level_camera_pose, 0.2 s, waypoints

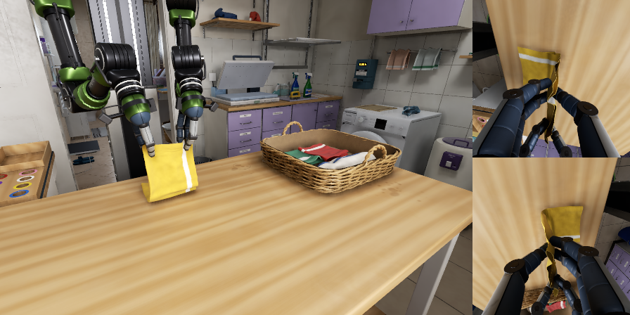R -231 220 619, 10 97 20, -52 -12 84, 0, tips 0 -5 147, 12 6 147, -12 6 148. L -144 220 672, -19 98 2, 52 12 -85, 0, tips 0 5 147, 12 -8 148, -12 -6 147. Base. Camera 1263, 0 36 93, 100 0 0
R442555405510597520448488584000t500500500i500500500m500500500 L464555418481598502552512415000t500500500i500500500m500500500 B500500500

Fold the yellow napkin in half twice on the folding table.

R443558404512598516448492585000t500519490i500487494m500485493 L465557417483598498552507415000t500481489i500517492m500513494
